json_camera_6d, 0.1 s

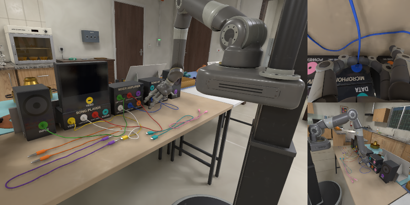R 20 -3 1256, -46 72 51, -64 13 -76, 0, tips 0 -14 156, 30 95 176, 0 8 159, -30 95 176. Base. Camera 437, 4 -95 -32
{"arm": {"position": [0.020, -0.003, 1.256], "rotation": [0.613, 0.680, -0.403, -0.640, 0.128, -0.758], "gripper": 0.000, "thumb": [0.000, -0.014, 0.156], "index": [0.030, 0.095, 0.176], "middle": [0.000, 0.008, 0.159], "ring": [-0.030, 0.095, 0.176]}, "base": [0.000, 0.000, 0.000]}

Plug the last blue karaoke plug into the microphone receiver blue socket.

{"arm": {"position": [0.012, -0.006, 1.261], "rotation": [0.619, 0.679, -0.395, -0.631, 0.130, -0.765], "gripper": 0.000, "thumb": [0.000, 0.006, 0.143], "index": [0.030, 0.094, 0.177], "middle": [0.000, -0.023, 0.134], "ring": [-0.030, 0.094, 0.177]}, "base": [0.000, 0.000, 0.000]}
